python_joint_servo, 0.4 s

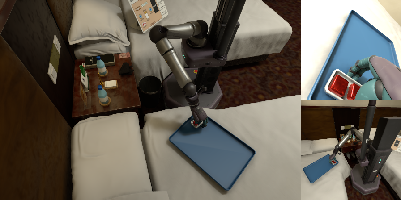R joints -30 74 59 98 -73 21 -4, 133 518 547, -1 0 -100, -51 86 1, 47, tips 15 14 124, 23 76 125, 7 76 125, -10 40 59, -21 39 53. Torso joints 430. Base. Camera 476 1063 1546, -5 -59 -80, -100 10 -1
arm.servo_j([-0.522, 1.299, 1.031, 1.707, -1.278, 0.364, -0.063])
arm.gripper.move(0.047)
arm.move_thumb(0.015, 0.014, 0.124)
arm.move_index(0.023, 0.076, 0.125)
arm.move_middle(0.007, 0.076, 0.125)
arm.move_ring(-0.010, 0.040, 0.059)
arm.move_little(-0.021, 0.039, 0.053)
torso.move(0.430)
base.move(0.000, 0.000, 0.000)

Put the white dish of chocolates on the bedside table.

arm.servo_j([-0.491, 1.250, 1.071, 1.733, -1.241, 0.392, -0.060])
arm.gripper.move(0.032)
arm.move_thumb(0.016, 0.033, 0.121)
arm.move_index(0.022, 0.067, 0.124)
arm.move_middle(0.006, 0.068, 0.123)
arm.move_ring(-0.010, 0.041, 0.058)
arm.move_little(-0.021, 0.041, 0.051)
